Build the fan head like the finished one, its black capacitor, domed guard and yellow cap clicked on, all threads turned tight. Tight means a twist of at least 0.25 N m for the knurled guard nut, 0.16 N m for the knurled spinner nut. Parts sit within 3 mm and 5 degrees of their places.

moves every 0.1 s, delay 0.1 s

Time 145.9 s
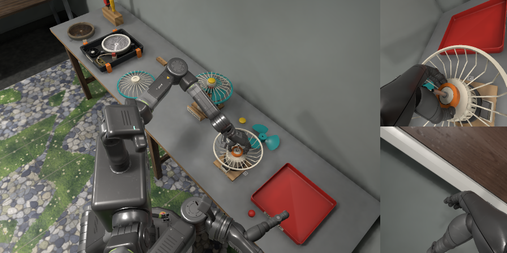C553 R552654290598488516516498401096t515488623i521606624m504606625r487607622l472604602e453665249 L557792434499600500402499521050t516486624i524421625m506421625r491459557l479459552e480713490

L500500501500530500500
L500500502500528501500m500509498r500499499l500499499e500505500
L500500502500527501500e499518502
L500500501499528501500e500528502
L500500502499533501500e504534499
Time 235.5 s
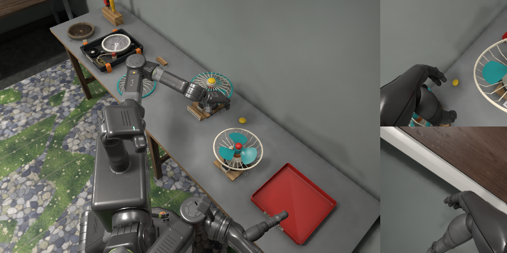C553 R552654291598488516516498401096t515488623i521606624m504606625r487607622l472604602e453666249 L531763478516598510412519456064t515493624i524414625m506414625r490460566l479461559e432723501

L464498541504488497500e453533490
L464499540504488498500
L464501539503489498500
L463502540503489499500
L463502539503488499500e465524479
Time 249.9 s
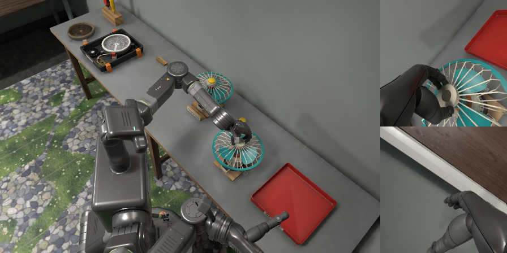C553 R552654290598488516516498401096t515488623i521606624m504606625r487607622l472604602e453666249 L557773434500600499407499463044t514484624i525425625m505426625r490457556l478459551e484718488

Lt500502500i500499500m500499500
Lt500502500i500498500m500498500
Lt500506500i500495500m500495500r500501501l500501501
Lt501507500i499490500m501489500r500501502
Lt501505500m501492500r500502506l500501504
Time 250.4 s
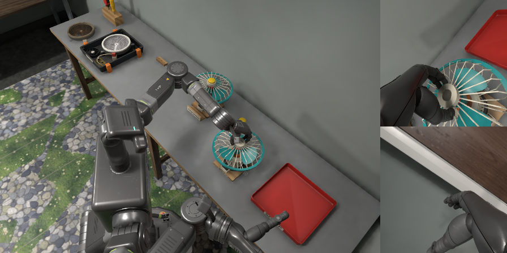C553 R552654290598488516516498401096t515488623i521606624m504606625r487607622l472604602e453666250 L557773435500600499407499463060t514492624i524416625m506417625r490458557l478459552e484718488

Lt501501500i499497500m501496500r500501504
L501497500t501495500i499504500m500504500r500501508l501501507
L502485505t501492500i500503500m500502500
L503473513500498499500t501478498i499510500m500509499r500500502l501501502
L507472529501495497500t500498500i500501500m500501500r500500501l501500502
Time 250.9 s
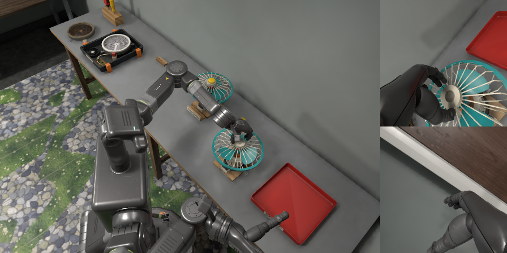C553 R552654290598488516516498401096t515488623i521606624m504606625r487607622l472604602e453666250 L558765439501600499408501461043t516479624i523421625m506420625r490459565l479461558e483717489

L511479544502492496500t501485498i499510499m500509499r500500499l501500500e483494510
L513489552501491495500t499509501i500498500m500498501r500500501l500500501e480497511
L513496555502491495500
L513505554502491495500
L514512552502491496500
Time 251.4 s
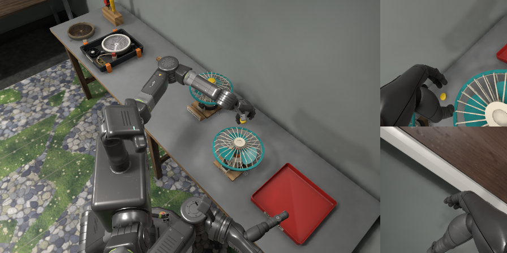C553 R552654291598488516516498401096t515488623i521606624m504606625r487607622l472604602e453665249 L565762464508600503415509448050t515485624i523420625m506420625r490459565l479461559e473716494

L513520550502491497500
L512526547501491498500
L512532544500491500500e503508499
L512537541499491501500
L511540535498491503500
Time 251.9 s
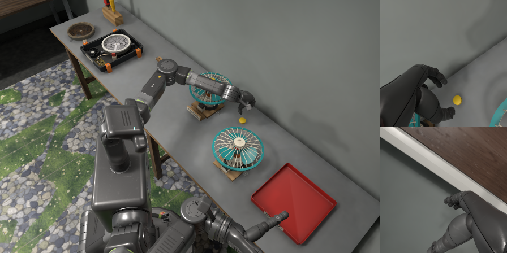C553 R552654291598488516516498401096t515488623i521606624m504606625r487607622l472604602e453666249 L571777489509599505425510434051t515486624i523420625m506420625r490459566l478461559e473722494

L509545531497491504500
L508548526497492505500
L507548522497492505500
L506542516498492504500e522515485
L504533510499494503500
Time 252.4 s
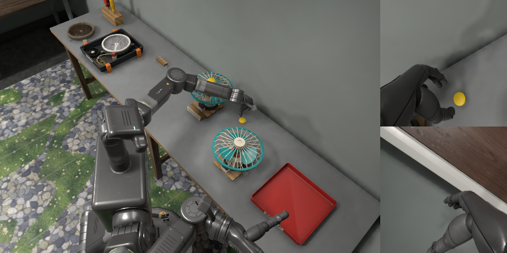C553 R552654291598488516516498401096t515488623i521606624m504606625r487607622l472604602e453665249 L575802503500600500436499423051t515486624i523420625m506420625r490459566l478461559e483731488

L502518504
L500506501500499500500
hold
hold
hold
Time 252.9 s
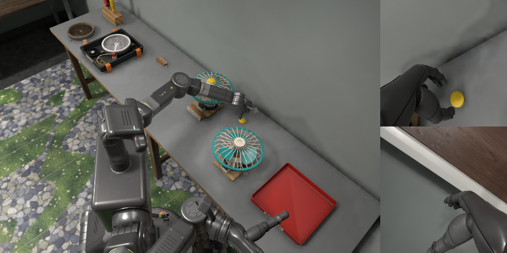C553 R552654291598488516516498401096t515488623i521606624m504606625r487607622l472604602e453665249 L576807504498600499438498422051t515486624i523420625m506420625r490459566l478461559e486733486

L500499499
hold
L500499498
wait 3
L499510499
L499520499
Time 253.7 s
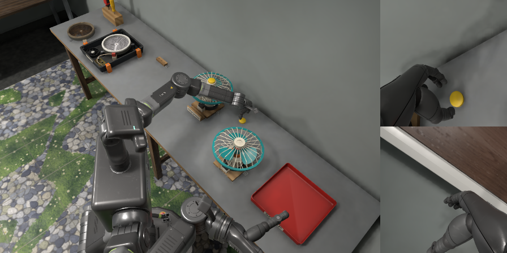C553 R552654291598488516516498401096t515488623i521606624m504606625r487607622l472604602e453665249 L576808504499600499438498422051t515486624i523420625m506420625r490459566l478461559e486734486

L500524500
L501519500
L500515499
L499510500
L499504500
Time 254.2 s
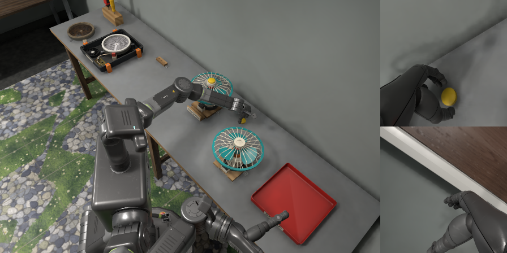C553 R552654291598488516516498401096t515488623i521606624m504606625r487607622l472604602e453665249 L576818504498600499438498421051t515486624i523420625m506420625r490459566l478461559e488739483

L500501499
hold
Lt500496500i500503500m500503500
Lt500494500i500505500m500505500
Lm500505500
Lt500495500i500505500m500505500
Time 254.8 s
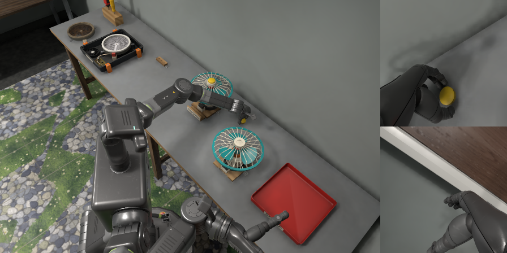C553 R552654291598488516516498401096t515488623i521606624m504606625r487607622l472604602e453665249 L576819504499600499438498422044t515482624i523423625m506423625r490459566l478461559e488739483

Lt500496500i500505500m500505500
Lt500496500i500505500m500505500
Lt500496500i500505500m500505500
Lt500501500i500499500m500505500
Lt501496499i500502499m500502499
